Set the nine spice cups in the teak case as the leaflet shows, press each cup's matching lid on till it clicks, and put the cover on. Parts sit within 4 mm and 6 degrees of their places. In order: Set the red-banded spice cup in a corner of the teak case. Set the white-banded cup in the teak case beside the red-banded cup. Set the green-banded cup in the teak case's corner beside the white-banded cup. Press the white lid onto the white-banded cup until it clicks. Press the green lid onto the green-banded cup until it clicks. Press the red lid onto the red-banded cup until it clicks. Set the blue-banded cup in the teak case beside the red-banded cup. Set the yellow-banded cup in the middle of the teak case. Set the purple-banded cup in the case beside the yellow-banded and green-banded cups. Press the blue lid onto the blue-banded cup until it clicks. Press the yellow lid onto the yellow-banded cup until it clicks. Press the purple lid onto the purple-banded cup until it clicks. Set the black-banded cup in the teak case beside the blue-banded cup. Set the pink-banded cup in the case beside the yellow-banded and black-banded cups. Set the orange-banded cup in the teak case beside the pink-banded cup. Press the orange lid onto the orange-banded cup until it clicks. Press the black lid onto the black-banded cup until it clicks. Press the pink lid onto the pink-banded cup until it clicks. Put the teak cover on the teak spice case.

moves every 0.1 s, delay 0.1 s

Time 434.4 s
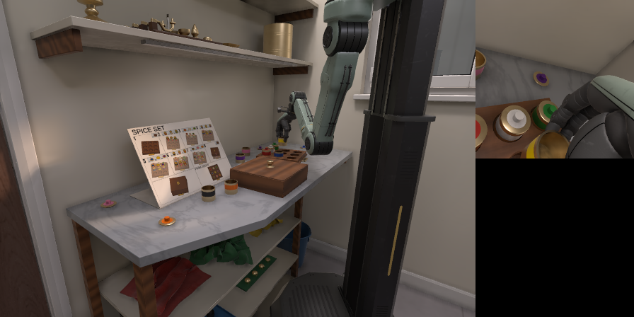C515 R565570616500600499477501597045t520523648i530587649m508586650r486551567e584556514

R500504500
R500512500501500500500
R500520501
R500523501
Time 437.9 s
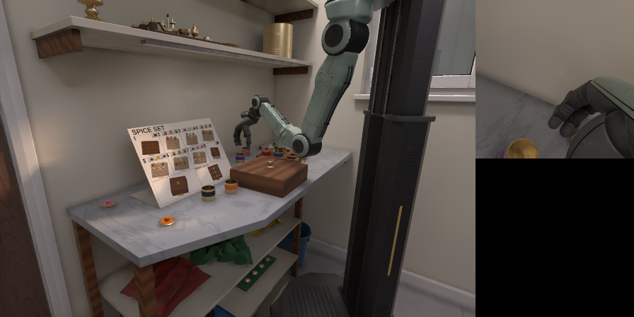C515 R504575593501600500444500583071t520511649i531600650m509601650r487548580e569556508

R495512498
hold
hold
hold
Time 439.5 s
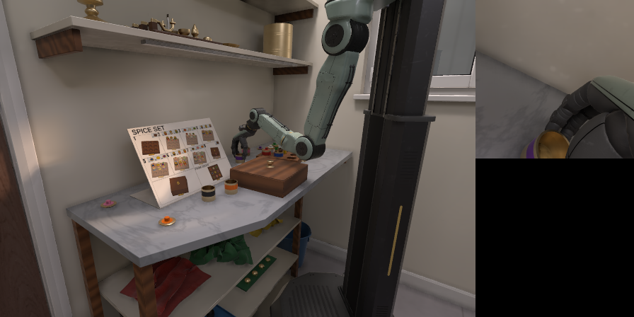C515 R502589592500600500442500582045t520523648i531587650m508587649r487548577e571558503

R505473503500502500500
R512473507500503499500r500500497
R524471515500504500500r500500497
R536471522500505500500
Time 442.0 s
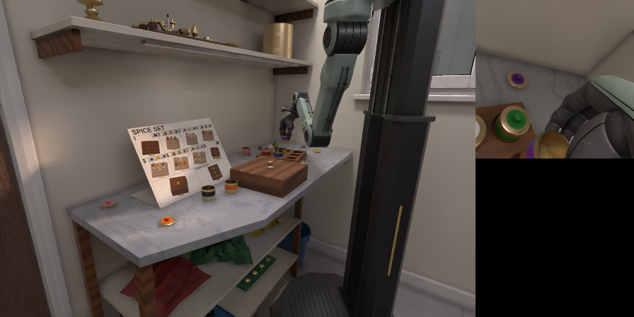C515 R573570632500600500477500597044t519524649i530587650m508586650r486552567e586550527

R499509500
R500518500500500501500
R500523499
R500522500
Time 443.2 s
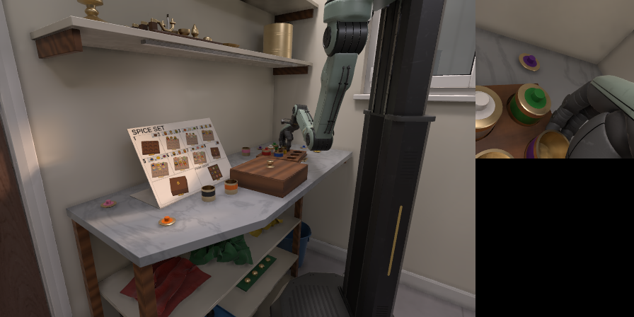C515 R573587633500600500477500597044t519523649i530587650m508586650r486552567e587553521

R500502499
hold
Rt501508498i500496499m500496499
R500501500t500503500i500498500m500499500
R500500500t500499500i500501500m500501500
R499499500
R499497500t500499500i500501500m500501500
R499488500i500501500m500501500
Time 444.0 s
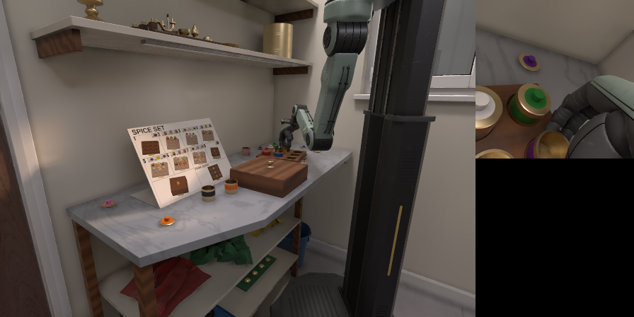C515 R573587632500600500477500597048t519522649i531589650m508588650r486552567e587553521

R501479501500501500500t500497500i500503500m500503500
R508481508500503500500t500494500i500506500m500507500r500499503
R516487517500505500500t500496500i500505500r500497507
R526492529499507500500r500497508
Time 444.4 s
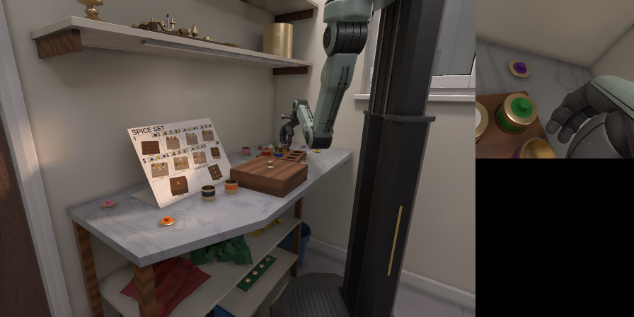C515 R575580635500600500480500598056t519518649i531593650m508592650r486551569e587552524

R534493538500509500500r500498508
R538495542500511500500t500501500r500499506
R540498543500511500500r500500504
R539500543501511499500
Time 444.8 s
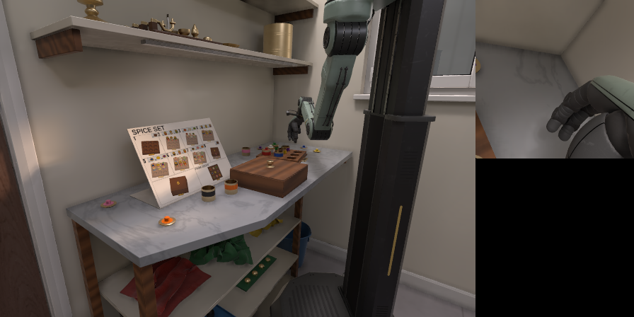C515 R590578651499600499494501600059t519517649i531594650m508595650r486548578e591544537

R538501542501511499500
R535504537501510499500
R531507533502508499500
R524511526502507499500
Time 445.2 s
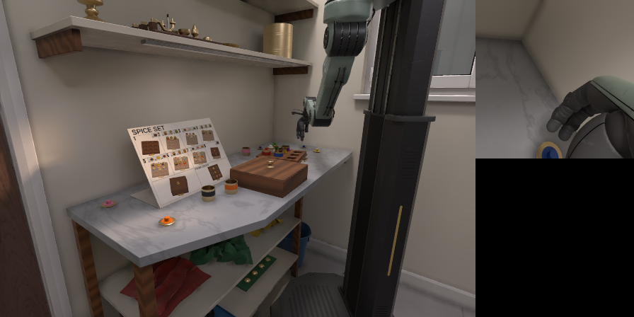C515 R606579669499600498509502600058t519518649i531594650m508595650r486548580e597531553

R515514516502506500500
R508513508
R502507503501501499500
R500501500
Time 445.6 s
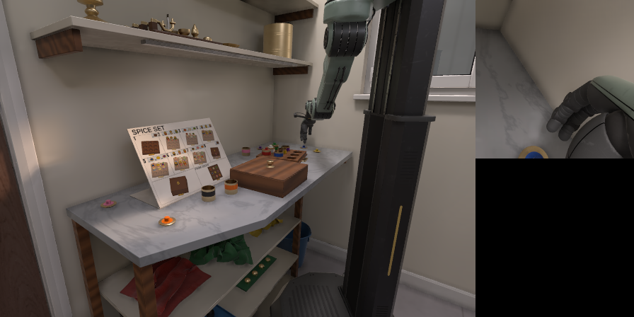C515 R612584675499600499516501599058t519518649i531594650m508595650r486548580e600523560

hold
hold
hold
R500503501t500502500i500498500m500498500
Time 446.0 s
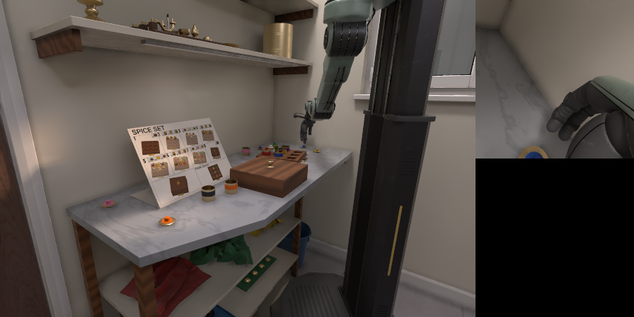C515 R612585675500600500516500599058t519518649i531594650m508595650r486548580e599523559

R500505501t500505500i500495500m500495500
R500506501m500495500
R500507501t500505500i500495500m500495500
R500508500t500504500i500495500m500495500
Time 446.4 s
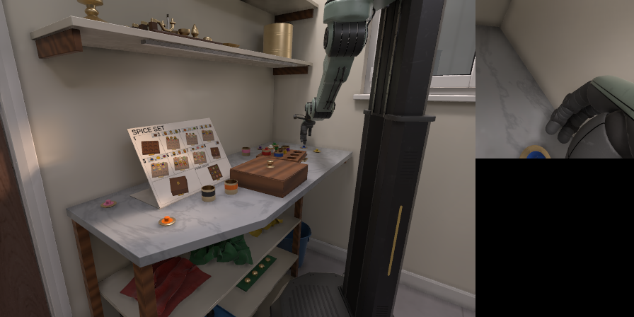C515 R612587675500600500516500599049t519522649i531590650m508590650r486548580e599523560

R500509499t500504500i500495500m500495500
R500508500t500504500i500495500m500495500
R500508500t500504500i500495500m500495500
R500507500t500504500i500495500m500495500
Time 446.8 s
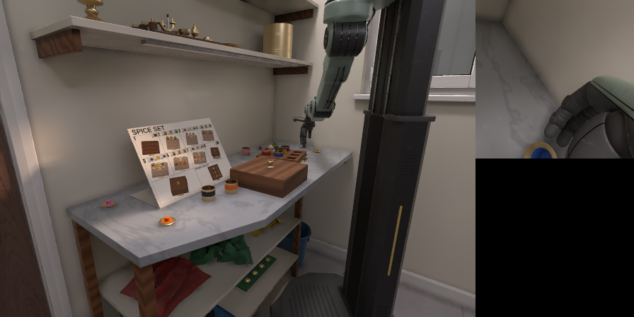C515 R612591676500600500516500599039t519527649i531584650m508584650r486548580e599522561

R500506499t500504500i500495500m500495500
R500505500t500505500i500495500m500495500
R500504500t500505500i500495500m500495500
R500502500t500505500i500495500m500495500
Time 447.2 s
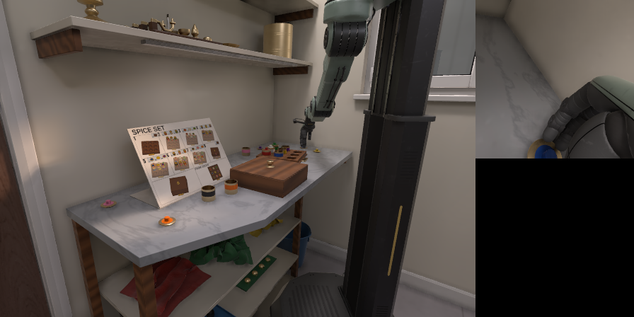C515 R612593676500600500516500599027t519532649i531578650m508578650r486548580e600521561

Rt500505500i500495500m500495500
Rt500506500i500495500m500495500
Rt500507500i500494500m500495500
Rt500507500i500493500m500495500
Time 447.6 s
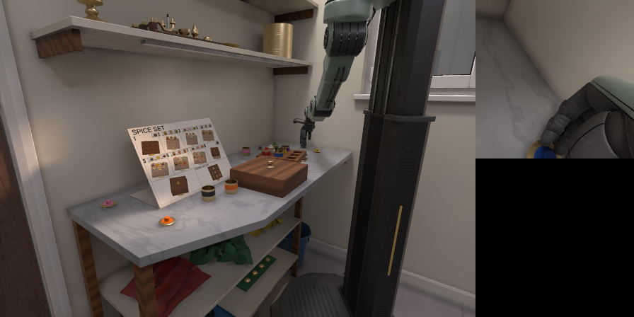C515 R612593676500600500516500599019t519535649i531574651m508572650r486548580e600521561

R500503499t500508499i500493499m500494500
Rt500508499i500493500m500494500
R501501500t500509499i500494500m500499500
R500492500t500505499i499499500m500498499
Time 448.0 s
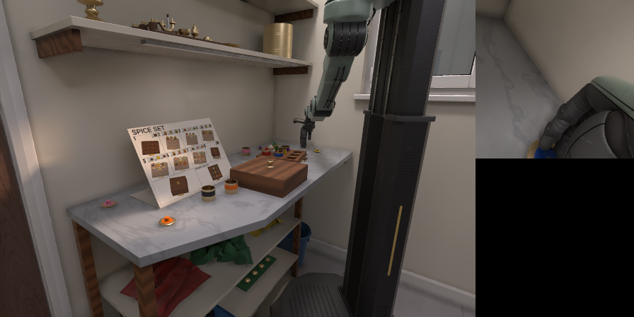C515 R612593675500600500516500599008t519539650i531565651m509567651r486548580e600521561

R499482499500499500500t500508497i499498498m499496497r500500499
R496476494501498500500t501511496i498496497m499492496r500500496
R492476487500497500500t501510497i499496498m499494497
R486479480500497500500t501510497m500494498r500500496
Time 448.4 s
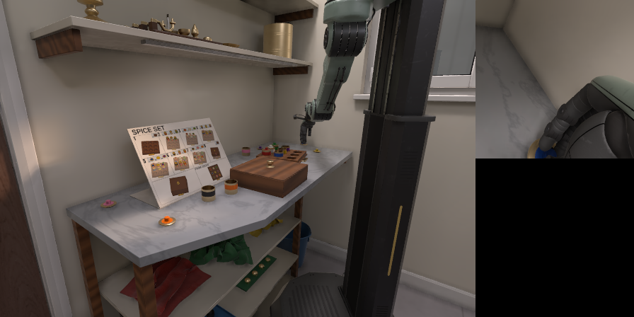C515 R611585674500600500514500599006t519541649i531565650m508567650r486549577e599524559

R482482475500497500500t501511497r500500497
R479484471499496500500t501512496i499495498m500493497r500500497
R476484468499495500500r500501497
R474484464499495500500r500501497
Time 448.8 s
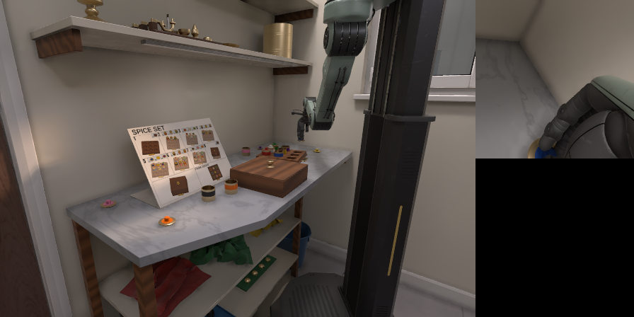C515 R603577663500600501509499600006t520541649i531565650m508567650r486549573e596535549

R471486459499495500500r500501497
R467488455498494501500
R465493453498493501500r500501497
R464496452499493500500
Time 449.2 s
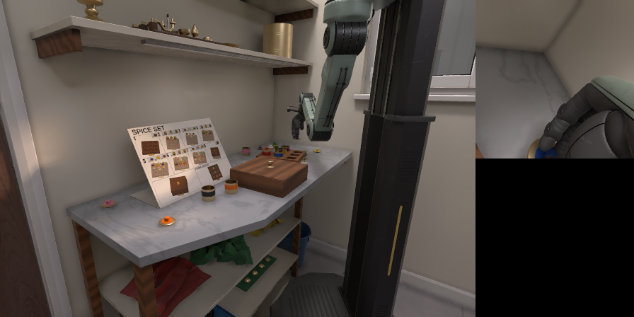C515 R589571644500600501501499600006t520541649i531565650m508567650r486550570e591545536

R465499451498493500500
R465500451498493501500
R464500452499493501500
R464501452499493500500
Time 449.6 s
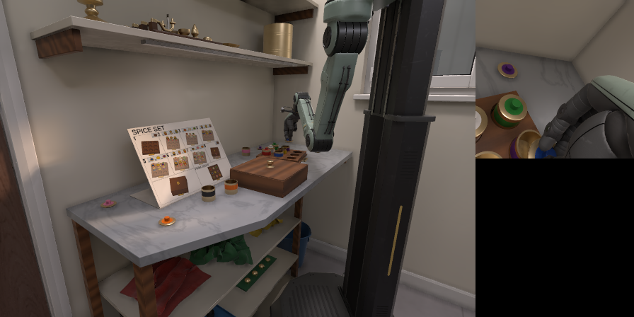C515 R574570623500600501490499600006t520541649i531565650m508567650r486551568e586554520

R466502454498493500500t500511497r500501499
R469503457498494501500
R476507466499495501500
R484511477499495500500
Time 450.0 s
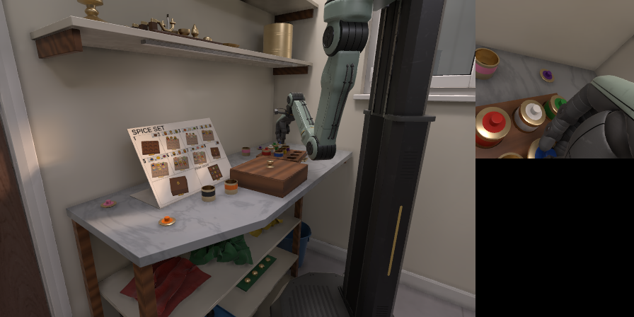C515 R560571604500600501481499598006t520541649i531565650m508567650r486551567e584559504

R491509489
hold
R499501500
hold
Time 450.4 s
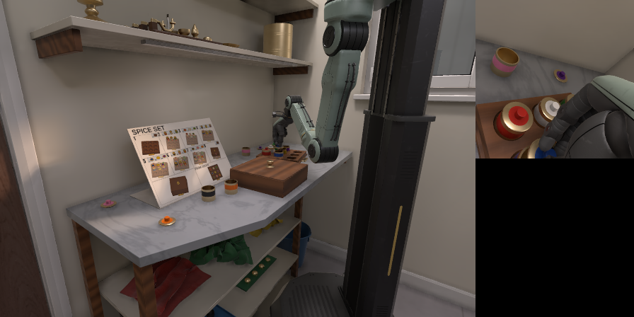C515 R556574600500600500478500598006t520541649i531565650m508567650r486552567e584560498

hold
R500503500498500502500
R501508501496500504500
R501510501496500504500
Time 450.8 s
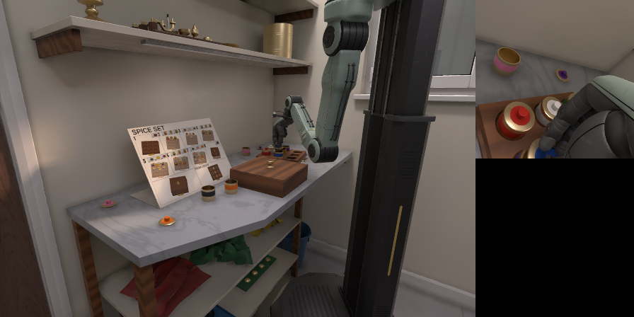C515 R556575600498600498478502597006t520541649i531565650m508567650r486552567e584560499

R500510500
R500509499
R500507499
R500506500
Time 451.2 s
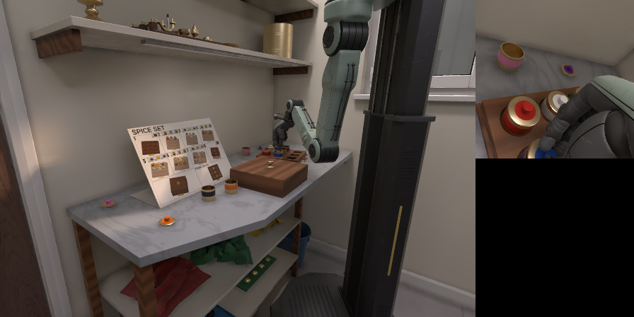C515 R556580599495600495478504597006t520541649i531565650m508567650r486552567e584560498

R500506500
R500507500
R500509500
hold
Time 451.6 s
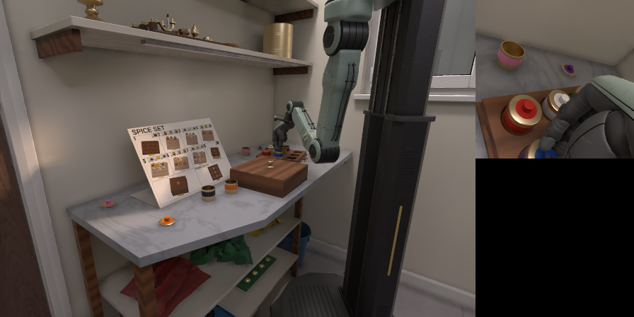C515 R556581600495600496478503597006t520540649i531564649m508566649r486552567e584560498

R500509499t498512497i499497499m499495499
hold
Rt501513497
Rt501512497m500496499
R500507499501500498500t500505498i500498499m500498499
R499505499503500496500t500499500i500500499m501500500
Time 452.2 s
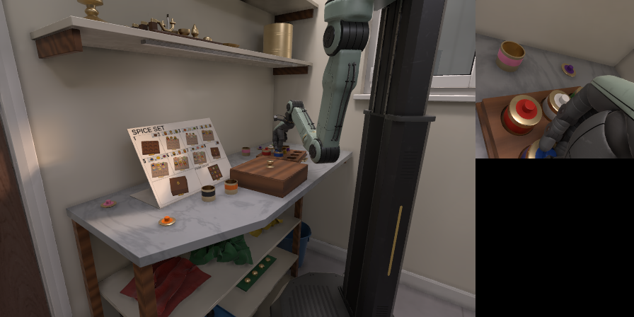C515 R556581600495600496477503597006t520541649i531564650m508566649r486552567e584560498

R499502499503500497500i500501500m500501500
R500499500t500499500
R501493501t500498500i500501500m499501499
R502485502500501499500t500498500i500502500m500502499
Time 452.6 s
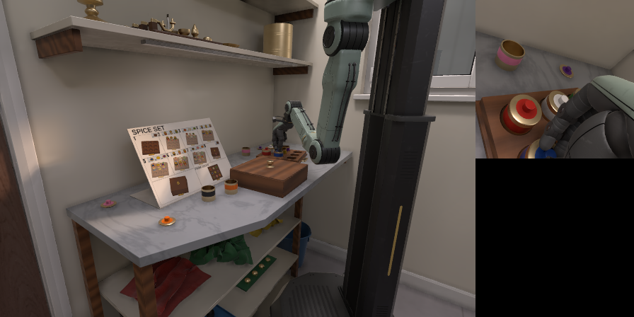C515 R556580600499600499478500597009t520539649i531566650m508568650r486552567e584560496

R511484508500503499500t500494500i500507500m500507500r500499502
R523490516500505500500t500492500i500512501m500510501r500498506
R535495525500506501500t500492500i500513501m500511501r500497508
R543496531500506500500t500496499i500509500r500498508
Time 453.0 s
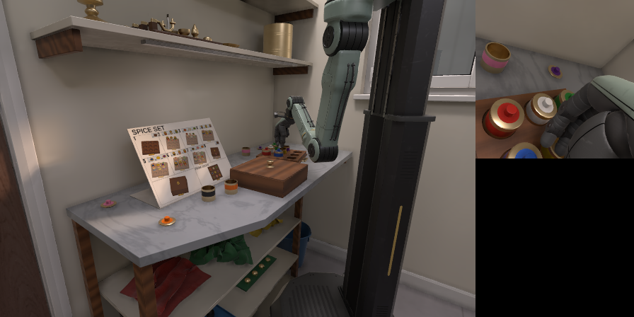C515 R561575603500600500482500598021t520534649i531572650m508574649r486550569e584559501

R547496533500506499500t500499500r500499507
R548497533500507499500i500502500
R548498533501507500500
R547498534501508500500
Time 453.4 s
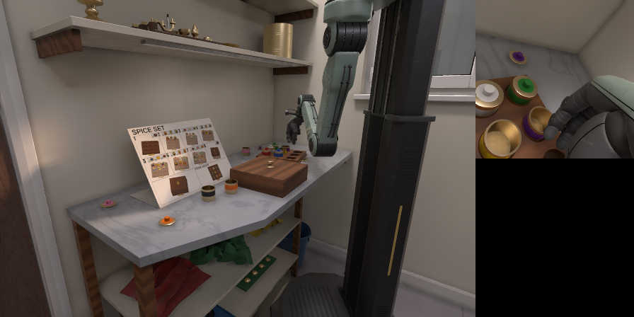C515 R581574617499600499491501600033t520530649i531581650m508581650r486548579e588556512

R547500534501508499500t500501500r500500501
R547503534501507499500
R547505533501507499500
R547507533501507499500
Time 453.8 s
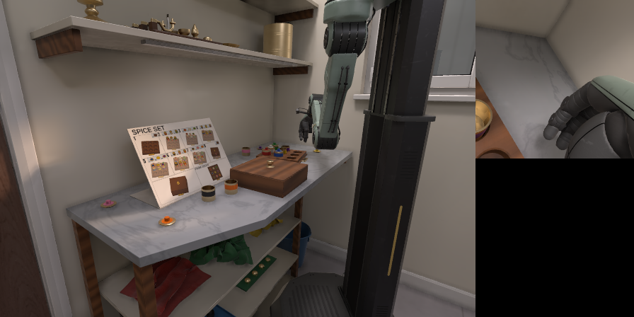C515 R602574632499600499502501600032t520530649i531582650m508581650r486548580e595551525

R544511531501507499500
R539516528501507499500
R528519520501505499500
R515519511501503499500
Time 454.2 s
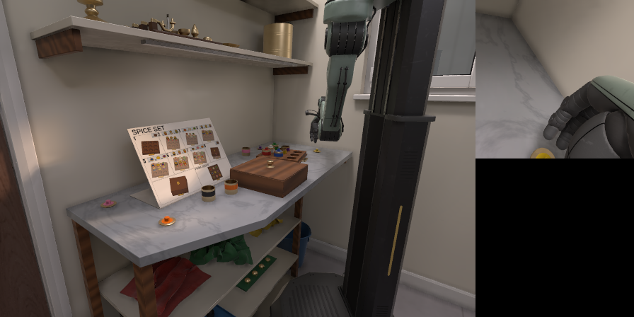C515 R622579645499600499513501599032t520531649i531582650m508581650r486548580e602544535

R506514504501502499500
hold
R499501500
hold
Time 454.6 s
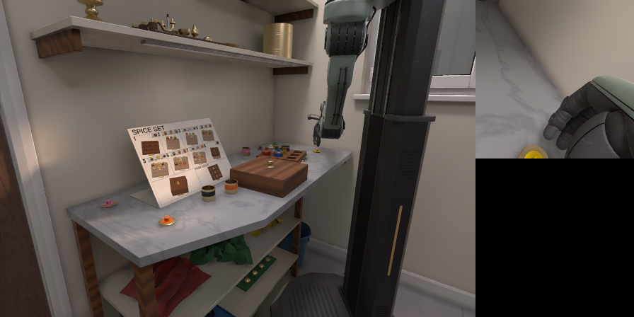C515 R627585648499600499516501599032t520531649i531582650m508581650r486548580e604543537

Rt500501500i500499500
R500505501t500505500i500495500m500496500
R500513502501500500500t500506500i500494500m500495500
R500517501i500494500
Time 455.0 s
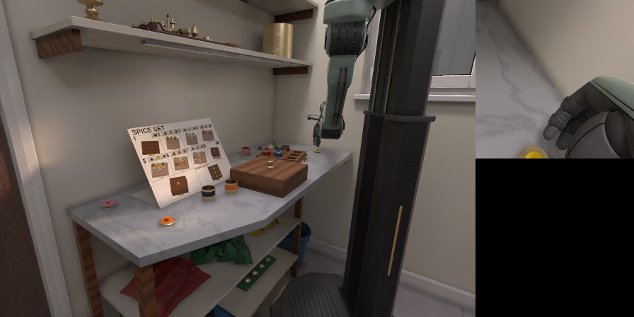C515 R627585649500600499516501599030t520532649i531580650m508581650r486548580e604543537

R500517500t499505500i500494500m501495500
R500513500t499505500i500494500m501495500
R500509499t500505500i500494500m500495500
R500505499t500499500i500494500m500495500
